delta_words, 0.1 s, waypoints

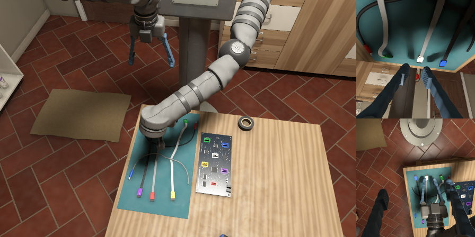R -89 585 615, 0 100 0, 100 0 -8, 124. L -38 797 540, 13 77 62, -98 0 20, 29. Camera 843, 0 84 55, 100 0 0

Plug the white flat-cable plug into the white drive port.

R right 0 tipaway 0 L left 7 down 3 away 1 tipnear 1 cw 1
